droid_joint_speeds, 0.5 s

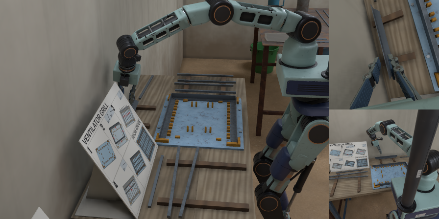R joints -23 70 -7 45 -18 67 120, 707 138 114, 14 -37 -92, -99 1 -15, 23. Torso joints 405. Base. Camera 334 1696 860, 12 -89 -45, -99 -13 -2

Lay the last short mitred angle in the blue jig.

[0.09, 0.01, -0.02, 0.12, -0.01, -0.16, -0.05, 0.83, 0.000, 0.000, 0.000, 0.000]
